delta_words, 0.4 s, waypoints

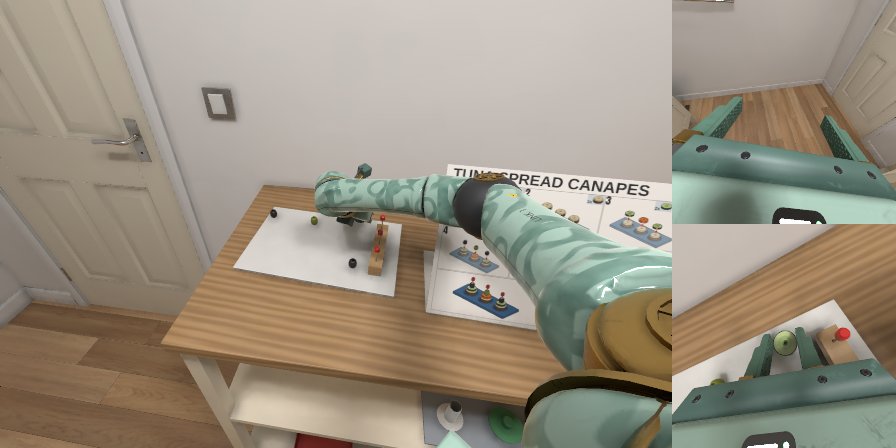R 65 482 663, 34 70 63, 89 0 -46, 32. L -589 215 -266, -81 43 40, 49 12 86, 110. Base. Head -38 38. Camera 539, 0 61 79, 100 0 0

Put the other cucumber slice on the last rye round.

R right 19 up 161 away 17 tipnear 1 ccw 8 close 4 L right 0
